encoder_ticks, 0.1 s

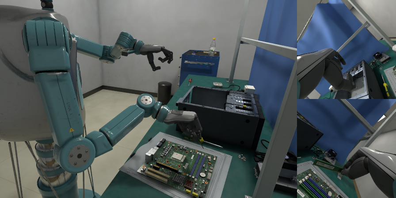R joints 7 19 -15 115 134 74 -114, 500 -361 140, 44 -39 -81, 57 -58 59, 0, tips 13 39 124, 17 50 125, 6 45 62. L joints 73 18 -70 116 16 -67 57, 509 -86 342, 46 -34 -82, -66 48 -57, 23, tips 17 -21 107, 17 -73 108, 6 -44 74. Torso joints 312. Camera 93 -790 495, 40 84 -36, 91 -42 3
2122,2265,1876,3360,3574,2889,752,0,13,39,124,17,50,125,6,45,62,2882,2248,1255,3371,2225,1285,2699,23,17,-21,107,17,-73,108,6,-44,74,312

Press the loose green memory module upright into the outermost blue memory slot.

2163,2244,1919,3326,3663,2946,707,0,25,66,111,22,27,113,6,45,62,2882,2248,1255,3371,2226,1285,2699,22,16,-21,107,16,-72,108,6,-44,74,312
